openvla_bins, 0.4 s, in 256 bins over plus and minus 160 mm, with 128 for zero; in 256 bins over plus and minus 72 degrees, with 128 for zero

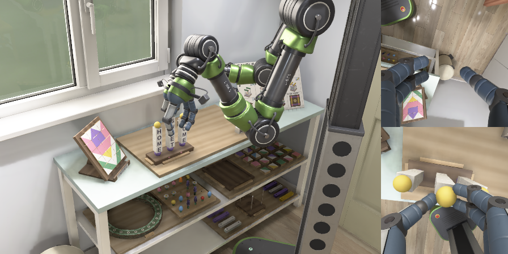R -89 -67 1795, -10 77 63, 60 -46 65, 19, tips 0 -18 145, 12 19 147, -12 18 146. L -35 2 1164, -10 88 47, -61 32 -72, 43, tips 0 30 146, 12 -30 146, -12 -29 146. Base. Camera 1075, 3 -87 -49

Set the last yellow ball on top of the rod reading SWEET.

128 129 129 128 128 128 8 128 126 129 128 130 128 128 130 129 127 126 133 127 125 130 87 128 128 128 128 128 128 128 128 128 128 128 128
